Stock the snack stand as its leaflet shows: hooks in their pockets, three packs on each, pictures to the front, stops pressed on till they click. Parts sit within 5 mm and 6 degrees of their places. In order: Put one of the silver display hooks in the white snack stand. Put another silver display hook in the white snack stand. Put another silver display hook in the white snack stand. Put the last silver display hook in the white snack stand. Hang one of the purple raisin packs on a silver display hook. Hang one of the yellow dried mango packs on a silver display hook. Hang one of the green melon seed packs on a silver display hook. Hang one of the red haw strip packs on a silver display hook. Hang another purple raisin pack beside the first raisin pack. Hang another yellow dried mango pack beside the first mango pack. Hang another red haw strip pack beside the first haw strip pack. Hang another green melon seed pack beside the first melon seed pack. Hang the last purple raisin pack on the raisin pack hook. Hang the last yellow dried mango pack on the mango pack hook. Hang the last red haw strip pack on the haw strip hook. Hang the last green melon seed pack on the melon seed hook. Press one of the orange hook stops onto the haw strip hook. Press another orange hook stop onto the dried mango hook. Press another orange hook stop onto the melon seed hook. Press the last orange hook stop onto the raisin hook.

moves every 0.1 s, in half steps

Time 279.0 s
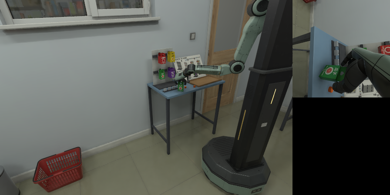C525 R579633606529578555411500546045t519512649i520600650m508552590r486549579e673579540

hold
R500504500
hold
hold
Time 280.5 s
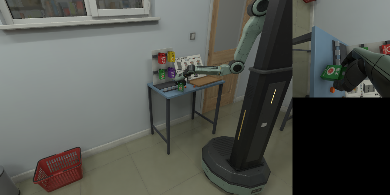C525 R579634606529579554412500547034t520519649i520591650m508552587r486549577e673579540

R500480500t500511499i501489499m500500496r500500497
R498458500500498500500m500500496r500500497
R491438504500490500500m500500496r500500497
R482428509498482500500m500500496r500501497
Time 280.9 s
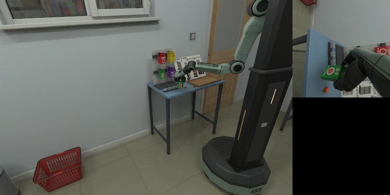C525 R577623607526579556409500542033t519519649i520591650m508552582r486549573e674579540

R467438517498468499500m500500496r500501497
R452456523500454498500
R447470526500450498500m500501497r500501497
R447478528498450500500
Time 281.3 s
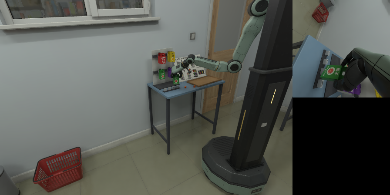C525 R566614612507579560400502509034t519519649i520591650m508552578r486551569e671579543

R448480530499450502500
R450484529500450502500m500501498r500501498
R449486534500452502500
R449488542499458502500
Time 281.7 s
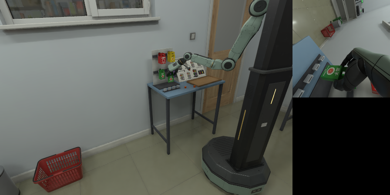C525 R554610619484579559404501472034t519519649i520591650m508554576r486552567e664576551

R452490547499466502500
R463494547499478502500
R474498544499490502500
R484498533
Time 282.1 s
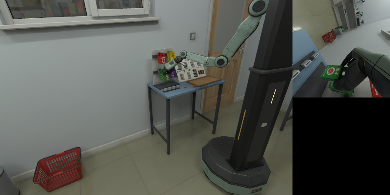C525 R545609629475579556409500459034t519519649i520591650m508554575r486552567e655571561

R490498525
hold
R499500502
hold
hold
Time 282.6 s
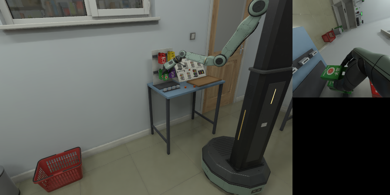C525 R544609631475579556409500459034t519519649i520591650m508554575r486552567e653569564

hold
R495498512502498500500
R488498524
R487498528
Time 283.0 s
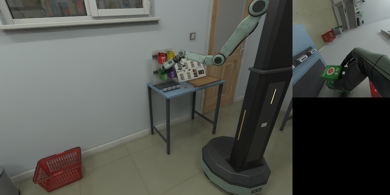C525 R543609634474579556409500458034t519519649i520591650m508554575r486552567e651568566

R489500528
R487500528
R489502528
R490504523
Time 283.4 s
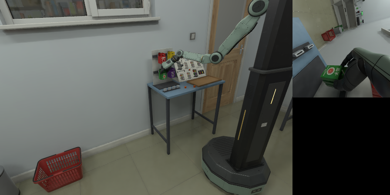C525 R540609641475579556409500458034t519519649i520591650m508554575r486552567e647564570

R494506516
R496504509
hold
hold
